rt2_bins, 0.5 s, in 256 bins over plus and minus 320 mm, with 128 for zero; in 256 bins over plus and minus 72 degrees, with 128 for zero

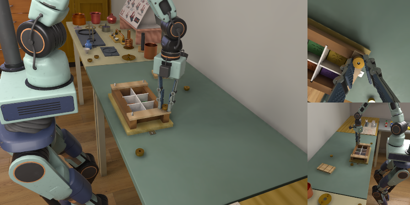R 407 -115 89, 0 0 -100, 69 -73 0, 24. Base. Camera 39 -813 564, 36 78 -51, 92 -38 6

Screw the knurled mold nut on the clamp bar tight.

0 128 128 128 128 128 22 254 128 128 128
